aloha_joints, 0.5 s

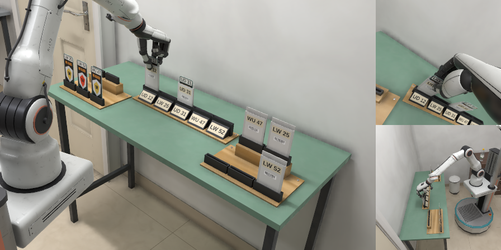R joints -5 26 93 -45 32 45, 778 14 164, 6 -3 -100, 94 -34 7, 0, tips 22 56 176, 35 76 178, 11 77 178, -13 58 83, -29 55 77. Torso joints 492. Base. Camera -580 -690 770, 81 32 -50, 39 -92 5
[-0.081, 0.462, 1.616, -0.786, 0.560, 0.778, 0.00, 0.022, 0.056, 0.176, 0.035, 0.076, 0.178, 0.011, 0.077, 0.178, -0.013, 0.058, 0.083, -0.029, 0.055, 0.077, 0.492, 0.000, 0.000, 0.000]

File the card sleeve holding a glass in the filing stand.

[-0.081, 0.499, 1.644, -0.855, 0.501, 0.889, 0.00, 0.027, 0.095, 0.158, 0.029, 0.058, 0.169, 0.007, 0.059, 0.168, -0.014, 0.058, 0.082, -0.028, 0.054, 0.077, 0.492, 0.000, 0.000, 0.000]
